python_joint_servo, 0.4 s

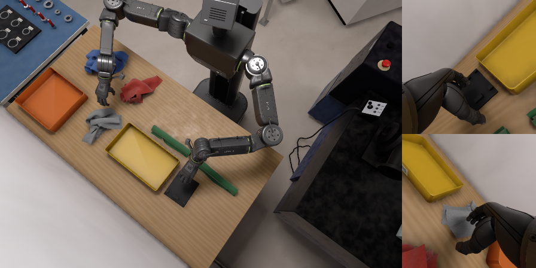R joints 116 77 -120 112 -106 52 -147, 515 -345 932, 0 0 -100, 99 13 0, 49, tips 13 8 104, 18 70 105, 4 71 106, -10 70 102, -23 69 93. L joints 77 46 -75 99 54 -70 49, 603 185 913, 0 0 -100, -100 9 0, 69, tips 13 3 104, 18 -78 106, 3 -81 105, -11 -81 102, -24 -81 89. Torso joints 650. Base. Camera 707 331 2095, -24 -16 -96, -55 84 0
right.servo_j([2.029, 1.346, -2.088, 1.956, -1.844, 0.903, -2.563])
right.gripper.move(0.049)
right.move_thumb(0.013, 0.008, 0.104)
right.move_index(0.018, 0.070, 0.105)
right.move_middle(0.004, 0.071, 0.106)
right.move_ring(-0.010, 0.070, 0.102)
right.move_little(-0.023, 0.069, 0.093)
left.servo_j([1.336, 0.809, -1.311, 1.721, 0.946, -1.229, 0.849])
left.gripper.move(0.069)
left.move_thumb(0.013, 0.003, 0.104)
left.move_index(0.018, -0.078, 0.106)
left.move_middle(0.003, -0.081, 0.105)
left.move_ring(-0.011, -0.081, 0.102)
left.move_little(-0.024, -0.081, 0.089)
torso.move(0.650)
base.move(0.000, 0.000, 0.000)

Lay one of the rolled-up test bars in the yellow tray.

right.servo_j([1.998, 1.173, -2.066, 2.116, -2.047, 1.017, -2.082])
right.gripper.move(0.044)
right.move_thumb(0.013, 0.010, 0.104)
right.move_index(0.018, 0.069, 0.105)
right.move_middle(0.004, 0.068, 0.106)
right.move_ring(-0.010, 0.069, 0.102)
right.move_little(-0.023, 0.071, 0.091)
left.servo_j([1.261, 1.022, -1.290, 1.839, 0.977, -1.141, 0.785])
left.gripper.move(0.039)
left.move_thumb(0.013, -0.023, 0.103)
left.move_index(0.018, -0.063, 0.105)
left.move_middle(0.003, -0.068, 0.105)
left.move_ring(-0.011, -0.069, 0.102)
left.move_little(-0.023, -0.071, 0.091)
